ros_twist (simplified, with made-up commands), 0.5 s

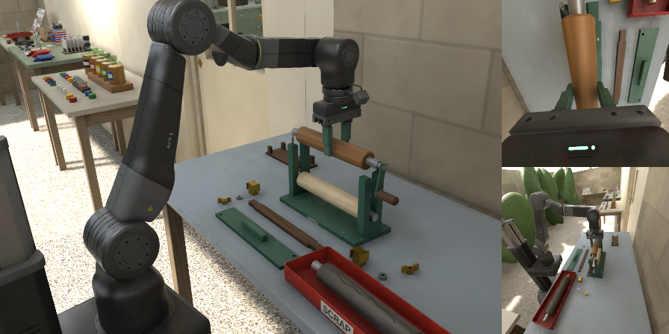R 590 -106 193, 0 0 -100, -99 16 0, 43. Base. Camera -256 -797 619, 59 71 -40, 75 -66 -6

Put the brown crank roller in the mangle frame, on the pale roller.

twist: {linear: {x: 0.000, y: 0.001, z: -0.018}, angular: {x: 0.00, y: 0.00, z: 0.00}}
gripper: {position: 0.033}
cmd_vel: {linear: {x: 0.000, y: 0.000}, angular: {z: 0.000}}
